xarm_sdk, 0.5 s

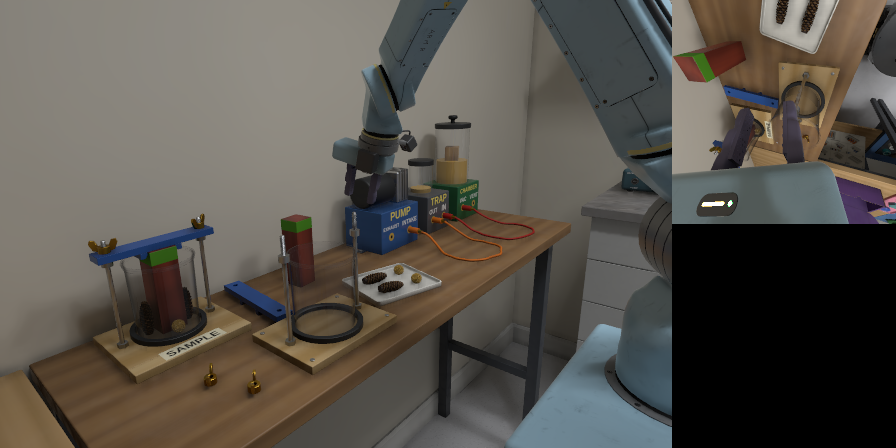R 553 -29 222, 28 -5 -96, -94 -23 -26, 36. Base. Camera 32 588 406, 67 -68 -28, -72 -69 -4
arm.set_servo_cartesian([552.5, -29.5, 222.0, -164.9, -6.2, -78.2])
arm.set_gripper_position(425)
base.move(0.0, 0.0, 0.0)

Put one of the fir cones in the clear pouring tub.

arm.set_servo_cartesian([579.6, -80.7, 139.7, -167.8, 17.8, -91.5])
base.move(0.1, 0.0, 0.0)
